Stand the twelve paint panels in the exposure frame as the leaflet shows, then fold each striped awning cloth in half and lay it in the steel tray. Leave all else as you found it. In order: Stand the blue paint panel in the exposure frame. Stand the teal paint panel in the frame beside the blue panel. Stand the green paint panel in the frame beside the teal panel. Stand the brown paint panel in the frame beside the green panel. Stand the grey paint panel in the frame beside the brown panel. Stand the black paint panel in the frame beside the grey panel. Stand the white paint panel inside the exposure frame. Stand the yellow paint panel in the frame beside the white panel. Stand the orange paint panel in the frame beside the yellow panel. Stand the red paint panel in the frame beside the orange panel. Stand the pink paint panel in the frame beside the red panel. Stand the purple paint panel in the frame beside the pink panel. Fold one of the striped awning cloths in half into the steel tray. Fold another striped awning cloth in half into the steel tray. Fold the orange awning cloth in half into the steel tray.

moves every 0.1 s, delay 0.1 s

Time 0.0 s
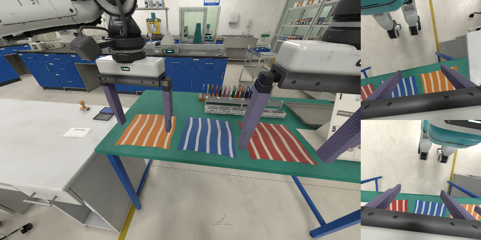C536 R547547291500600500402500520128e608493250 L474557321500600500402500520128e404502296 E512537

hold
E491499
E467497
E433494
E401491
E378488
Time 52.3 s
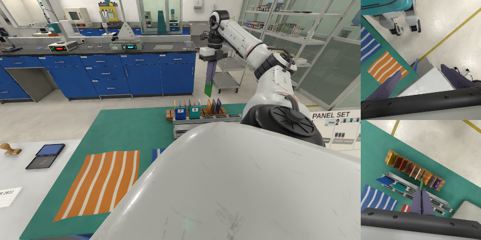C541 R537577410500600500587500549003e572537349 L405555232500600500453500412128e410500158 E438542

R501500489499482500500
R500499489500482500500
R500499489500483500500
R501500489500483500500
R501500489500482500500
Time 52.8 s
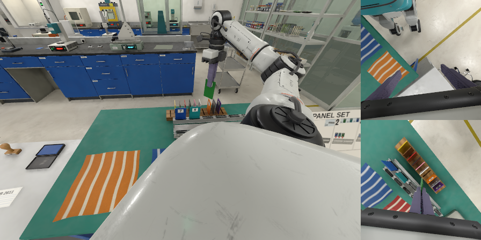C541 R538577404500600500569500573003e575538346 L405555232500600500453500412128e410500158 E438542

R501500489499482500500
R501500489499482500500
R501500490500483500500
R500500489500483500500e509497494
R500500489499482500500e509494493 Le500500500
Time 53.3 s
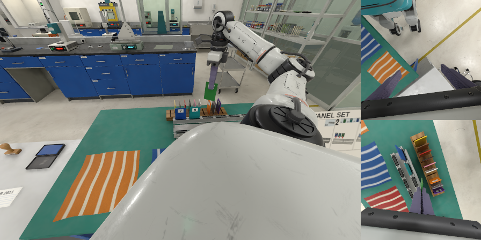C541 R538577399501600500540500592003e580538343 L405555232500600500453500412128e410500158 E438542

R500499489499482500500e508493492
R501499489500482500500e509493491
R501499489500482501500e509494492
R501501489500483501500e509493491
R500509491500485500500e509491491
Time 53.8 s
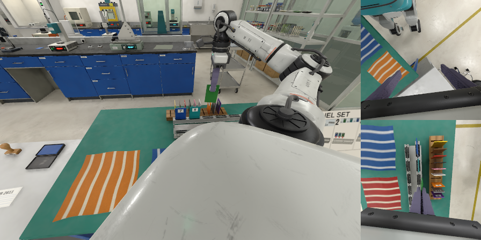C541 R539577392500600500506500600003e585535339 L405555232500600500453500412128e410500158 E438542

R500519493499488500500e508491491
R500531497
R500538499500498500500
R500534500
R500525500
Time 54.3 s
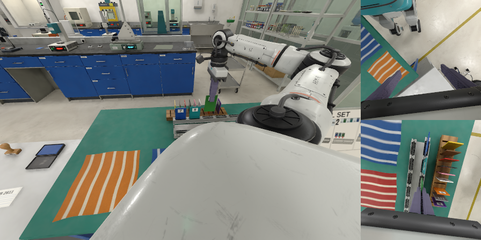C541 R539592390500600499492501600003e589531335 L405555232500600500453500412128e410500158 E438542

R500513500
hold
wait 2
R500501500
R500503500
R499505500
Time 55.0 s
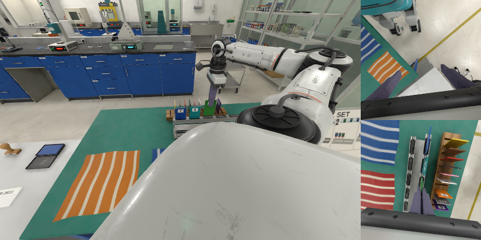C541 R539597390500600500492500600003e589531334 L405555232500600500453500412128e410500158 E438542

R499506500
R500506500
R500505500
R500505500
R500505500
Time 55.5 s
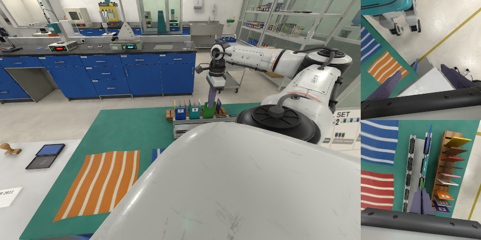C541 R539600390500600500492500600003e589531335 L405555232500600500453500412128e410500158 E438542

R500504500
R500504500
R500505500
R500506500
R500505500
